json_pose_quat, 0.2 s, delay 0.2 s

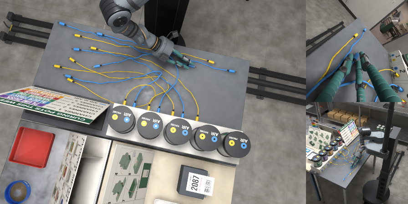R 327 179 23, 10 86 -50, 6 50 87, 26. Base. Camera 773 46 1058, -20 -1 -98, -19 98 3
{"arm": {"position": [0.327, 0.179, 0.023], "rotation": [0.027, 0.051, 0.865, 0.499], "gripper": 0.026}, "base": [0.000, 0.000, 0.000]}

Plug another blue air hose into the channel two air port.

{"arm": {"position": [0.327, 0.179, 0.020], "rotation": [0.026, 0.051, 0.865, 0.499], "gripper": 0.000}}
